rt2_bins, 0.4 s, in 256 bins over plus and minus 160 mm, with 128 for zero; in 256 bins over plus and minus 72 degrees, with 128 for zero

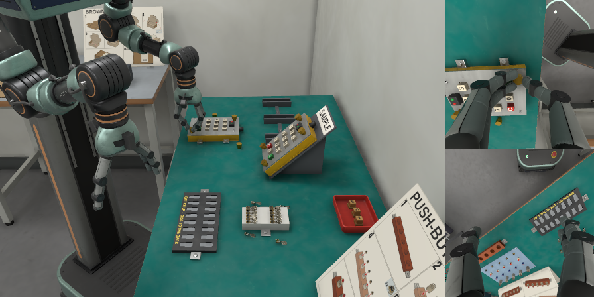R 476 -204 202, 0 0 -100, 0 100 0, 126, tips 0 -75 146, 12 74 147, -12 74 147. L 235 249 54, 0 0 -100, -88 -48 0, 6, tips 0 12 145, 12 -11 146, -12 -12 146. Base. Camera 1031 -570 679, -53 66 -54, 79 61 -4

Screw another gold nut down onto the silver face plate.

0 128 128 128 128 128 128 0 128 128 128 128 128 128 128 128 128 128 129 128 129 128 42 255 128 128 128 128 128 128 128 128 128 128 128 128
